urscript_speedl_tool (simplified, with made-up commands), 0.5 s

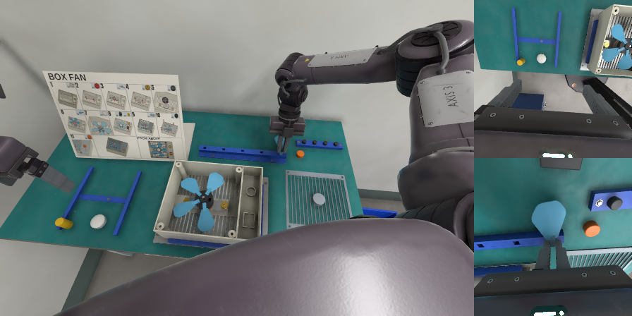R 164 604 419, -2 94 -33, 100 0 -8, 9. L -381 350 166, 0 100 0, 99 0 -11, 110. Base. Camera 648, 0 85 53, 100 0 0

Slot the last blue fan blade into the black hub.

right: speedl(in_tool([-0.111, -0.051, -0.162, 0.13, 0.01, 0.35]), a=5)
right: rq_move(255)
left: speedl(in_tool([0.000, 0.000, 0.000, 0.00, 0.00, 0.00]), a=5)
left: rq_move(0)
set_base([0.000, 0.000, 0.000])
